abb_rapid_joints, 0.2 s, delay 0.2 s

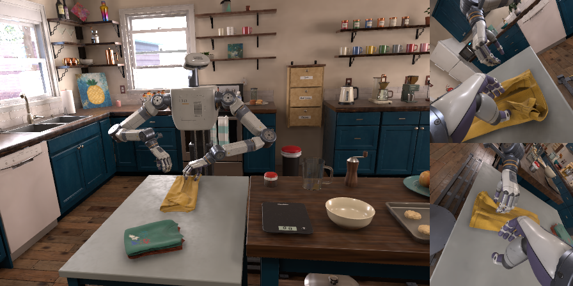R joints 19 56 -43 132 60 -66 -12, 348 -150 888, -3 -8 -100, 35 93 -9, 42, tips 15 18 124, 21 75 125, 4 76 125, -13 76 121, -28 77 110. L joints 25 46 -67 118 58 -30 -21, 355 11 833, 9 -33 -94, -23 91 -34, 42, tips 15 -18 125, 21 -75 126, 4 -75 126, -12 -75 121, -28 -78 109. Torso joints 745. Base. Camera 1918 366 1481, -96 -12 -27, -12 99 -4
T_ROB_R: MoveAbsJ [19.2,55.9,-43.3,132.2,60.1,-66.4,-12.4], vmax, fine, tool0;
T_ROB_R: g_MoveTo 41.6;
T_ROB_R: Set_thumb [14.7,18.5,124.1];
T_ROB_R: Set_index [21.0,74.6,125.0];
T_ROB_R: Set_middle [4.1,75.6,124.8];
T_ROB_R: Set_ring [-12.8,76.0,121.4];
T_ROB_R: Set_little [-27.8,77.2,109.5];
T_ROB_L: MoveAbsJ [24.9,46.0,-66.8,118.3,57.9,-29.9,-21.3], vmax, fine, tool0;
T_ROB_L: g_MoveTo 41.7;
T_ROB_L: Set_thumb [14.8,-18.3,124.7];
T_ROB_L: Set_index [20.8,-75.4,125.7];
T_ROB_L: Set_middle [3.8,-74.7,125.6];
T_ROB_L: Set_ring [-12.5,-75.3,121.5];
T_ROB_L: Set_little [-28.0,-77.9,109.5];
Set_torso [744.9];
Set_base [0.0,0.0,0.0];

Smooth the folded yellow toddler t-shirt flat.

T_ROB_R: g_MoveTo 41.4;
T_ROB_R: Set_thumb [14.8,18.2,124.1];
T_ROB_R: Set_middle [4.1,75.6,124.7];
T_ROB_R: Set_ring [-12.8,76.1,121.4];
T_ROB_R: Set_little [-27.8,76.5,109.5];
T_ROB_L: MoveAbsJ [25.0,47.3,-67.0,118.6,59.2,-29.0,-22.4], vmax, fine, tool0;
T_ROB_L: Set_thumb [14.9,-18.8,124.7];
T_ROB_L: Set_index [20.7,-74.8,125.7];
T_ROB_L: Set_middle [3.8,-74.6,125.6];
T_ROB_L: Set_ring [-12.4,-75.1,121.4];
T_ROB_L: Set_little [-28.0,-77.5,109.5];
